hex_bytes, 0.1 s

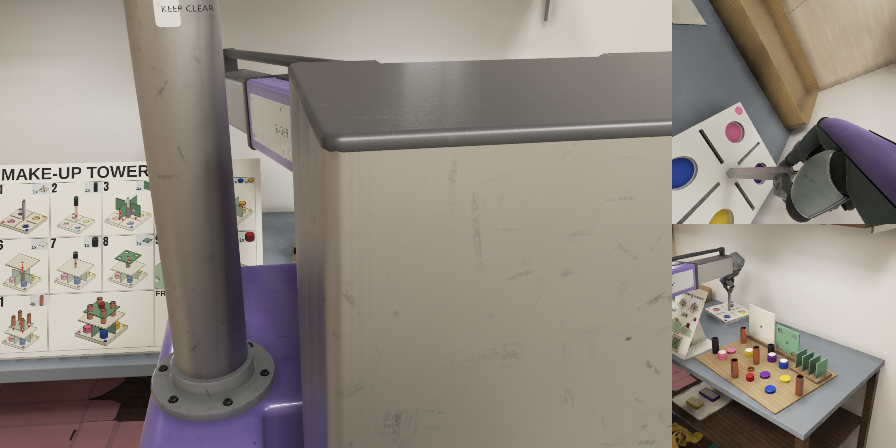R -353 390 1200, -5 93 37, -99 -1 -10, 0, tips 16 48 117, 15 69 123, 7 33 70, -8 29 64, -17 31 56. Base. Camera 538, 0 39 92, 100 1 0

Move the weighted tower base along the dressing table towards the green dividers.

7FE767804800800800FFF800800800800800800800800800800800800800800800800800800
